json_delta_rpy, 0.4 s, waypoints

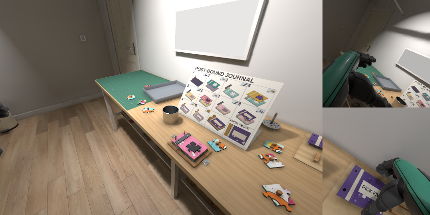R 658 -627 58, -1 1 -100, 68 -73 -1, 96, tips 15 -9 124, 21 103 125, 4 103 125, -12 103 121, -27 98 105. L 364 393 286, 69 -71 -14, -69 -60 -41, 96, tips 15 12 123, 21 -106 124, 4 -106 125, -13 -107 122, -28 -104 102. Base. Head 8 17. Camera 207 12 450, 84 13 -52, 13 -99 -3

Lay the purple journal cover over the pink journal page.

{"right": {"position": {"x": 0.0, "y": 0.8, "z": -20.4}, "thumb": {"thumb_x": -0.1, "thumb_y": 0.7, "thumb_z": -0.1}, "middle": {"middle_x": 0.0, "middle_y": -0.2, "middle_z": 0.0}, "ring": {"ring_x": -0.1, "ring_y": 0.4, "ring_z": 0.0}, "little": {"little_x": -0.8, "little_y": 3.1, "little_z": -2.1}}, "left": {"position": {"x": -0.1, "y": 0.1, "z": 0.0}}, "base": {"forward": 0.1, "left": 0.0, "turn_left": 0.0}}
